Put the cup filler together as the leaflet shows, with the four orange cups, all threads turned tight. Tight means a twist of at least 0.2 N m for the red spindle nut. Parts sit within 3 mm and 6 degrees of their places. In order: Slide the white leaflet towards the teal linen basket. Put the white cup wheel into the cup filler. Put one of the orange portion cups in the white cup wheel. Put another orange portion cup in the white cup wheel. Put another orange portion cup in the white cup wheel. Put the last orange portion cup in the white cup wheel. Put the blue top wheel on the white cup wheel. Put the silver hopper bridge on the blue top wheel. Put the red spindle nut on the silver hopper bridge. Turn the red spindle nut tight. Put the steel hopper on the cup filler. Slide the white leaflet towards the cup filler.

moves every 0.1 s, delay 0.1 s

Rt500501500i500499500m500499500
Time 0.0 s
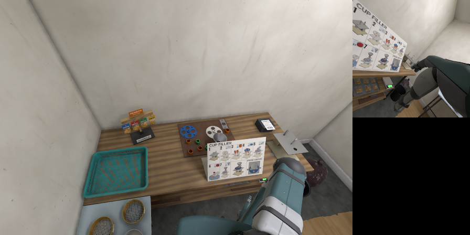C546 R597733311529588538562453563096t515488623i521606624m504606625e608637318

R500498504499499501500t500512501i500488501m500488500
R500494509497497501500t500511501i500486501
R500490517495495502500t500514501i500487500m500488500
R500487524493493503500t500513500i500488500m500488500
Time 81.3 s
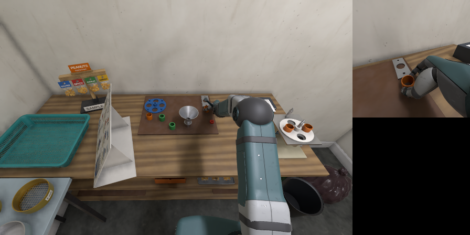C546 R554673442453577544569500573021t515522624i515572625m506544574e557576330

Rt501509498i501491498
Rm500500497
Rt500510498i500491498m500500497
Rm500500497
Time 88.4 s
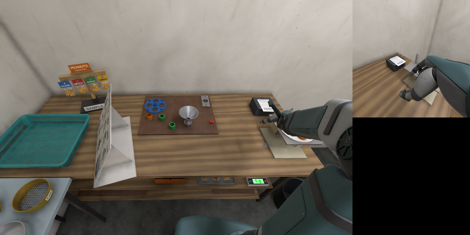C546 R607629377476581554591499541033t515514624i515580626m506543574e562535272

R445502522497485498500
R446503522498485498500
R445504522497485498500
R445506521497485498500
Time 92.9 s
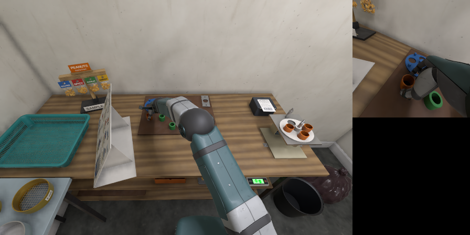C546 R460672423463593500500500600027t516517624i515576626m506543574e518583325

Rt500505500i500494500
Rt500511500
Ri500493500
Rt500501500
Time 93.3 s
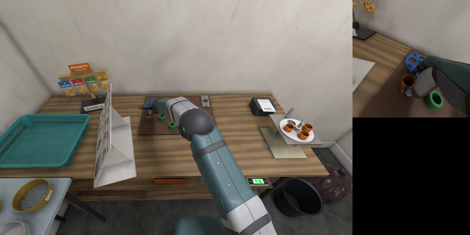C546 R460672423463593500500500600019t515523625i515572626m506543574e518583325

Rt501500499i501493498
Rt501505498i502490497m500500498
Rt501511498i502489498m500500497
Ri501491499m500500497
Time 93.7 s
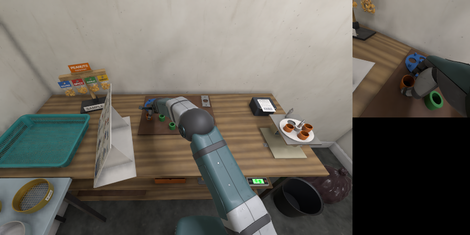C546 R460672423463593500500500600019t515522624i516569625m506543573e518583325

Rm500500497
Ri501490498m500500497
Rm500500497
R501498500
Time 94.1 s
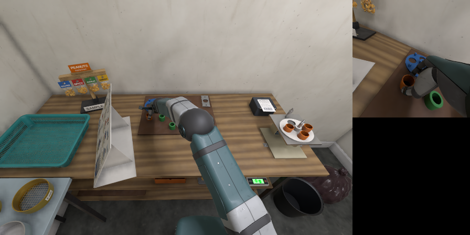C546 R460672423463593500500500600018t516523624i516570626m506544569e518583325

R503492500m500500497
R507485498500501500500
R515478496500502500500
R524474494500503500500m500501497
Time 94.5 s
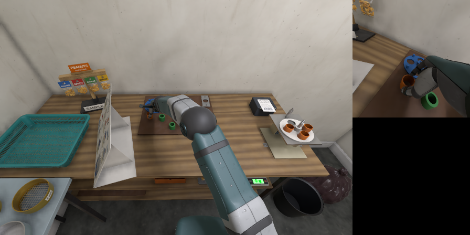C546 R462668422463593500501500600018t516523624i516570626m506544566e519580324

R533469493500504500500
R539467491500505500500
R542467490500505500500
R544468490499506500500
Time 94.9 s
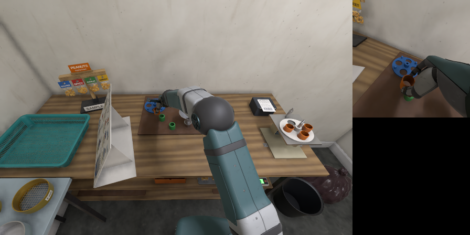C546 R479653419462593504508499600019t516523624i516570626m507545563e529564316

R546470490499506500500
R548473490499507499500
R550476490500507499500
R552479490500508500500
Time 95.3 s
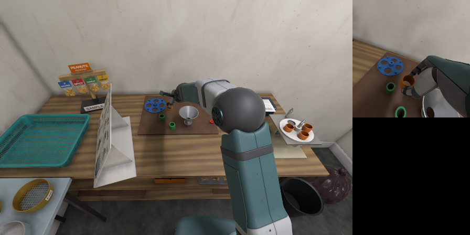C546 R496643415463593506517500599019t516523624i516570626m507545563e536555310

R553481490499508500500
R553484490499509500500
R554486490499509500500
R555488490500509499500
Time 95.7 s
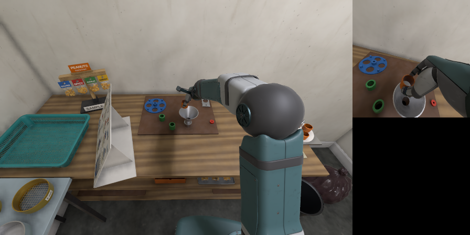C546 R518635411463592511529500596019t516523624i516570626m507545563e544547301

R556490489500509499500
R556491489500510500500
R555491489499510500500
R556492489499510500500
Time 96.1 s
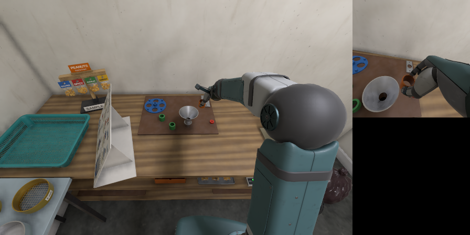C546 R541631407465592516542500591019t516523624i516570626m507545563e551542294

R556492488500510499500
R556491487500510499500
R555490486500511500500
R555490485500511500500
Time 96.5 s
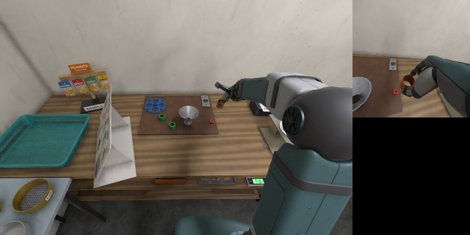C546 R563627403469593521555500583019t516523624i516570626m507545563e557540289

R555489485500511500500
R555489484499511500500
R555490484499511499500
R555493484500510499500
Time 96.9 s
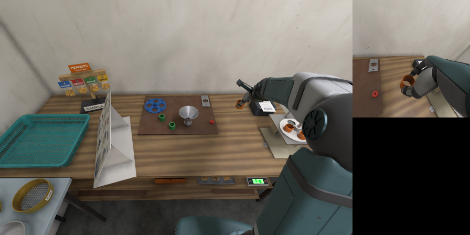C546 R586623397472593525568501573019t516523624i516570626m507545563e561538284

R556496486500511499500
R556500487500511500500
R556505488500511500500
R556509489500510499500
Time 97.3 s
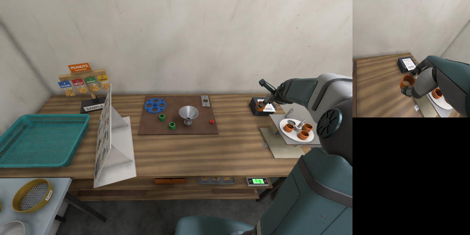C546 R608622392476593529579501562019t516523624i516570626m507545563e565538283

R556512491500509499500
R555515492500509500500
R554517493500509500500
R551518493500508499500
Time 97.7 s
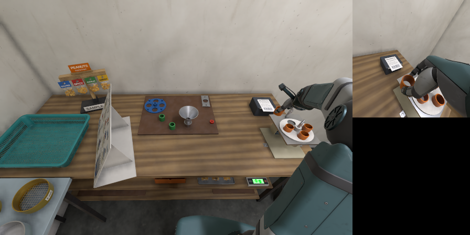C546 R631627389481593532587501550019t516523624i516570626m507545563e573541287

R545518494500507499500
R537518496500506500500
R527516497500504500500
R518513497500502499500
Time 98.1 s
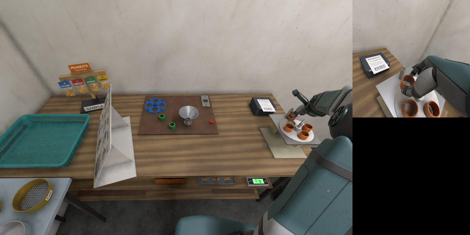C546 R649635388483593534591501542019t516523624i516570626m507545563e582547293

R509507498
hold
hold
hold
R501505499500501500500
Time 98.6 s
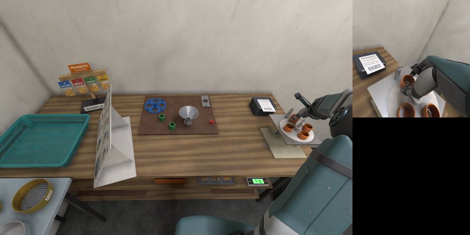C546 R652638388485593534591500541019t516523624i516570626m507545563e585549294

R502510499
R501512500
R500510500
hold
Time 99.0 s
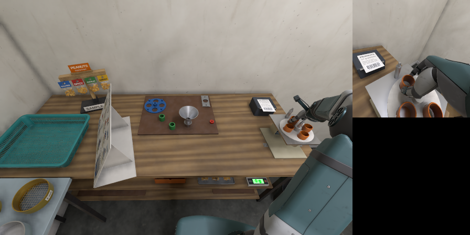C546 R652641387485593534591500540019t516523624i516570626m507545563e586550295

R500502500
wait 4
Rt500505499i500495499
R500500500500500500500t501500500i500499500
Rt500498500i500502500
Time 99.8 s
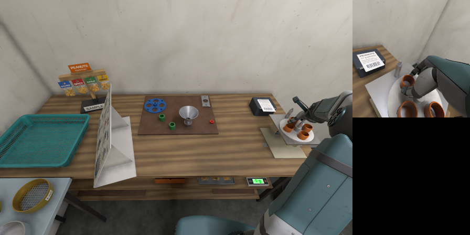C546 R652642387485593534591500540019t516523624i515570626m507545563e587551296

Rt500496500i500504500
Rt499494500i500507500m500499503
Rm500500506
Rt500498500i500503500m500498507
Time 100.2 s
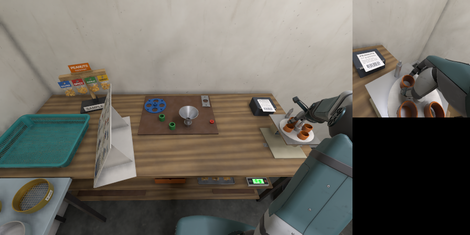C546 R652642387485593534591500540025t516519624i515574626m507544564e587551296

Rm500500506
R500495499m500500505
R500488498
R496483498m500500502
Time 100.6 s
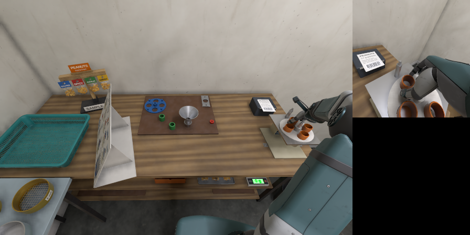C546 R652642387485593534591500540029t515517624i515577626m507543572e586551295

R488481501500498500500
R478481504500497500500t500502500i500498500m500500501
R468482507500495500500
R460482510501494500500
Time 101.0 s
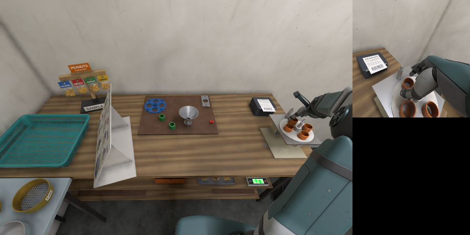C546 R648634387484593534591500542028t515517624i515577626m507543574e582547292

R454482513502494501500
R450484514502494501500
R448487515503493501500
R448489516503493501500
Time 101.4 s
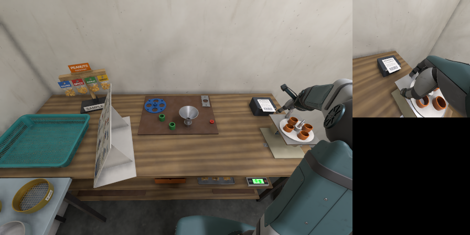C546 R629627392480592534586500550026t516518624i515575626m507543574e574542289

R448491517503493502500
R447494518503493502500
R447497519504493502500
R447501519504493503500
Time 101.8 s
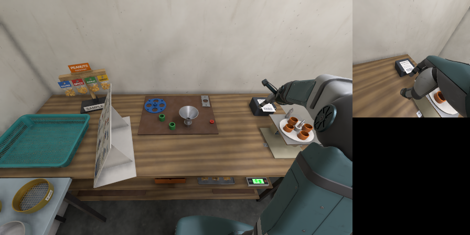C546 R608623398475590536581499559026t516518624i515575626m507543574e567540287

R448505520504494503500
R449509521504494503500
R450513522504494503500
R451516522504494504500
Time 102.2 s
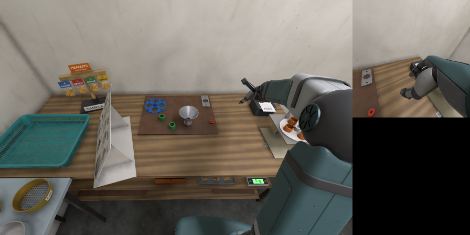C546 R586625406468587539575498566026t516518624i515575626m507543574e563540289

R452517523504494504500
R453517523504495504500
R453517524504495504500
R452516524504495504500
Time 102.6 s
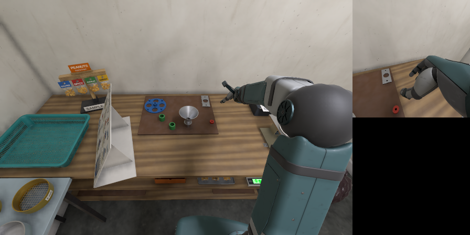C546 R564632416460582541569498572026t516518624i515575626m507543574e558545300

R452514523503495504500
R452512522503495504500
R451511522503495504500
R451512521503495504500
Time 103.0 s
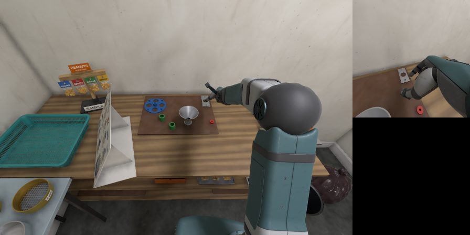C546 R546637425453578541564499577026t516518624i515575626m507543574e554550306

R451513520503495504500
R451514519503495504500
R451515519502495504500
R452517518502495503500
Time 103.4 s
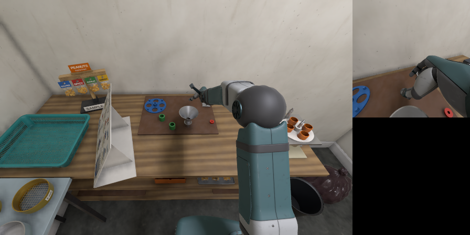C546 R525643433445574539558499581026t516518624i515575626m507543574e547557315

R452519517502495503500
R452520517502495503500
R453521517501495503500
R454522516501495502500
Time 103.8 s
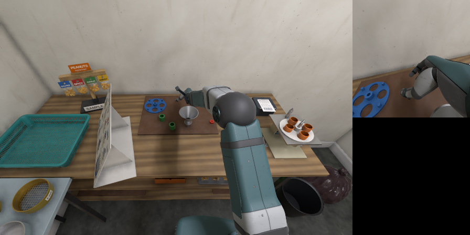C546 R502652441439570536551500586026t516518624i515575626m507543574e537571325

R455523516501494501500
R457522515501495500500
R462520513500495500500
R470517510500496500500
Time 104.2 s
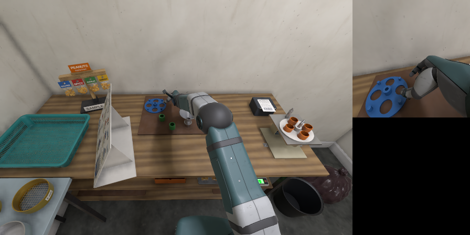C546 R485660447436570532545500589026t516518624i515575626m507543574e530583329

R478514508
R486510506501499501500
hold
hold
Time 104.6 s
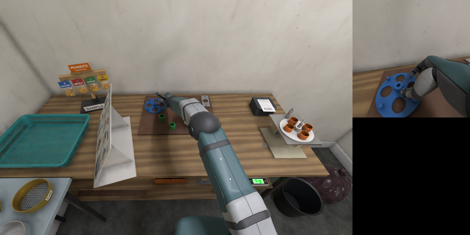C546 R474667450434569529541500591026t516518624i515575626m507543574e526594332

R501500499500500500500
hold
R500500500
R499500501
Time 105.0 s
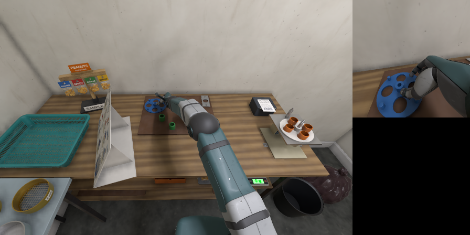C546 R474667450434569530541500591026t516518624i515575626m507543574e526594332

R495505502500499500500
R491510503
R488513505500499500500
R487514506500498500500i500498500
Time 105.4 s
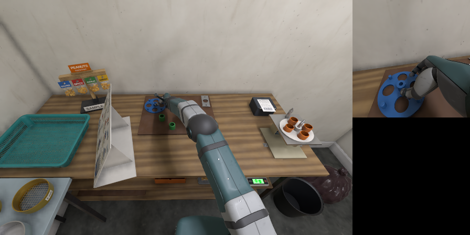C546 R472669451434569529540500592026t516518624i515575626m507543574e525597333

R488513505t500504499i500494499m500500499
R490510504t500503500i500497500m499500500
R494505502t500505500i500494499
Rt499500500i500501500m500500501
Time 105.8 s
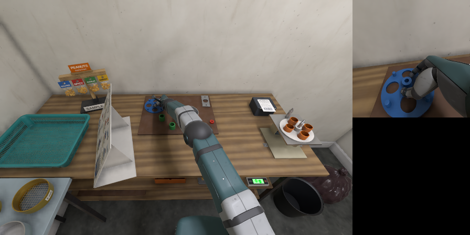C546 R467674453433569527538500592021t516521624i515572626m506543574e522608334

hold
Rt500505500i500495500
Rt500501500i500498500
Rt500506499i500494499m500500499
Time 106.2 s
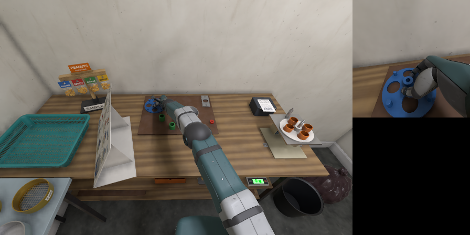C546 R466674453433569527538500592016t515524624i516568625m506543574e522608334

Rt500504500i500495500m500501500
Ri500496500m500501500
R500500500i500502500m500500501
Ri500497499
Rt500507498i501491498m500500498
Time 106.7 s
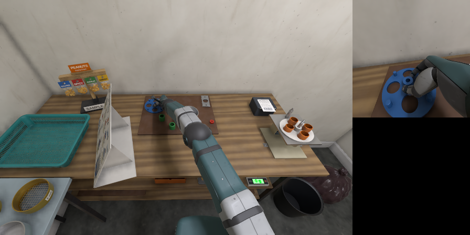C546 R466674453433569527538500592011t515528624i516565625m506544573e522608334

Rt501512497i502486497m500500497
Rt501513496i502486496m500500497
Rt501513496i502486496m500500497
Rm500500497
Rm500500497
Rm500500497
hold
R501499500m500500497
R504493499
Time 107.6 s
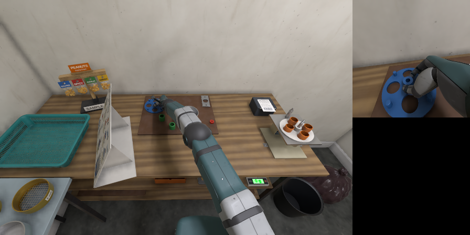C546 R466675453433569528538500592010t515529624i516564625m507544568e522608334

R508486499m500500497
R515479497500502500500
R523476496500503500500
R532472494500504500500m500501498
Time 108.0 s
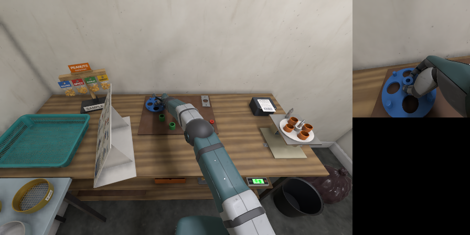C546 R470670452434569528540500592010t515529624i516564625m507544564e524602334

R538470492500504500500
R541468491500505500500
R543469490499505500500
R544470489499505500500
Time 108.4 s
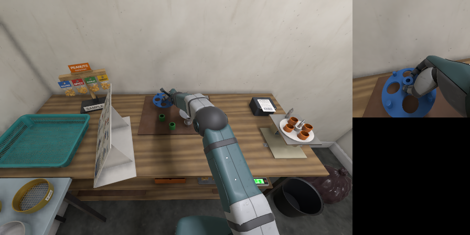C546 R485657450436569533545500589011t515529624i516564625m507545562e531584330

R544472487500506500500
R546474486500506500500
R546476485499506499500
R547479484499506499500
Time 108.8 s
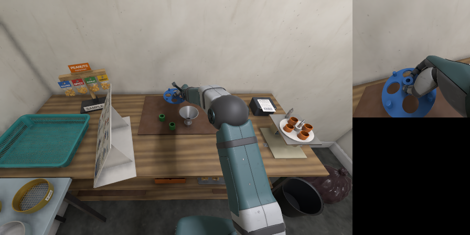C546 R504646445439569539553500585011t515529624i516564625m507545562e539569324

R548481482500507500500
R548483481500507500500
R548485480500507500500
R548487479499507500500
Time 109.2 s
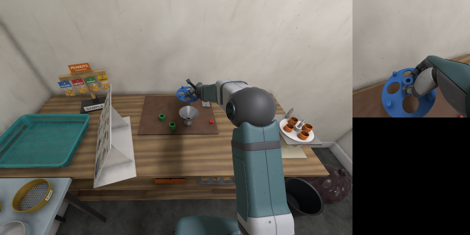C546 R524637438443569544561500579011t515529624i516564625m507545562e547558316

R548488478499508500500
R548488477500508500500t502513497
R548489476500508500500
R548489475500508500500
